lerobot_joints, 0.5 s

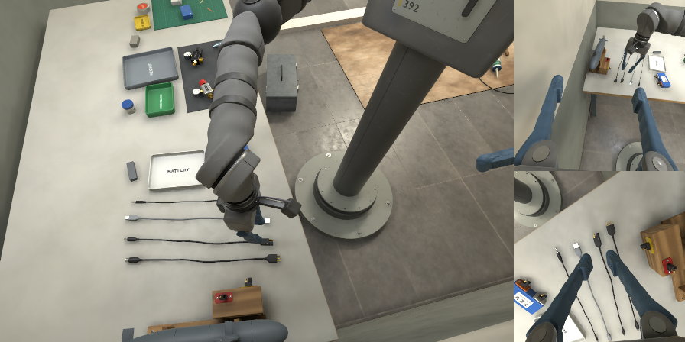R joints 81 4 -84 46 -124 102 -117, 665 -9 98, -4 14 -99, 81 58 5, 26. L joints 35 102 -22 142 -110 41 13, 467 283 370, 76 -40 -51, -53 -84 -11, 124. Camera 789 138 713, -33 -35 -88, -69 73 -3
{"right_j1.pos": 81.2, "right_j2.pos": 4.4, "right_j3.pos": -83.6, "right_j4.pos": 45.7, "right_j5.pos": -124.5, "right_j6.pos": 101.8, "right_j7.pos": -116.8, "right_grip.pos": 21, "left_j1.pos": 35.5, "left_j2.pos": 102.3, "left_j3.pos": -22.5, "left_j4.pos": 141.7, "left_j5.pos": -110.4, "left_j6.pos": 41.3, "left_j7.pos": 13.1, "left_grip.pos": 100}

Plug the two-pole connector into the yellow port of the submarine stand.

{"right_j1.pos": 80.0, "right_j2.pos": -3.3, "right_j3.pos": -88.0, "right_j4.pos": 33.2, "right_j5.pos": -125.2, "right_j6.pos": 100.2, "right_j7.pos": -126.0, "right_grip.pos": 21, "left_j1.pos": 35.6, "left_j2.pos": 102.4, "left_j3.pos": -22.7, "left_j4.pos": 141.7, "left_j5.pos": -110.2, "left_j6.pos": 41.0, "left_j7.pos": 13.0, "left_grip.pos": 100}
